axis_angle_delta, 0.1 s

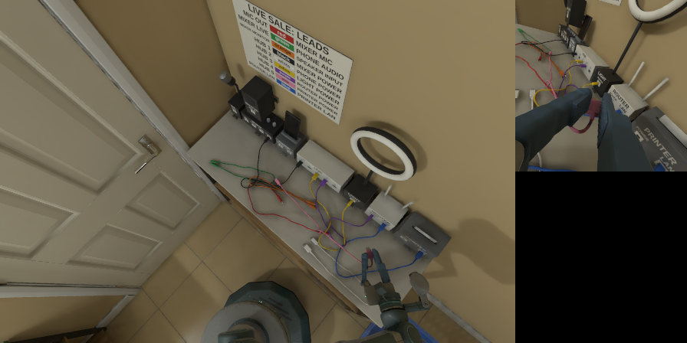R 498 -270 996, 79 53 -32, 58 -80 10, 15. Base. Camera 294 -115 2046, 27 28 -92, 45 -88 -14

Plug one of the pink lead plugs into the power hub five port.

position: 0.0 0.0 0.0; rotation: -0.61 0.79 0.04 0.5; gripper: 0.0
base: -0.2 -0.9 0.0
